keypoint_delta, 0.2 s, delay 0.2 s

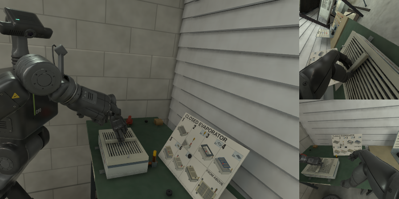R -137 214 523, -11 76 63, 98 -1 18, 78, tips 15 0 124, 24 93 126, 7 94 125, -10 41 66, -21 39 60. L -107 497 908, 36 92 12, -34 2 94, 9, tips 15 -33 124, 23 -58 124, 6 -58 125, -10 -43 56, -22 -42 50. Base. Camera 609, 3 27 96, 99 -10 0

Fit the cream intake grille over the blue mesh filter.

R500500500505500501496500499t500500500i500500500m500500500r500500500l499500500 L500501500497499505501499494t500503500i500496500m500497500r500500500l501501501 B500500500
